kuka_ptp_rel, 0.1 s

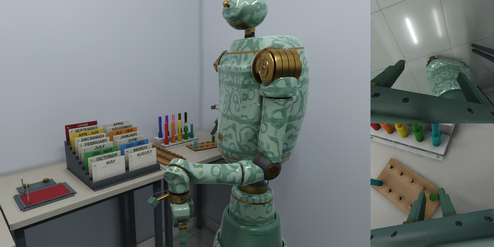R joints -47 3 71 104 89 -75 -21, 4 -600 871, 44 -23 -87, -47 -88 0, 28. L joints 2 -1 2 98 39 -119 38, 355 247 775, 0 0 -100, 0 -100 0, 110. Torso joints 412. Base. Camera 474 1032 1321, -17 -96 -23, -98 18 -1

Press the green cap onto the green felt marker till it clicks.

; hold
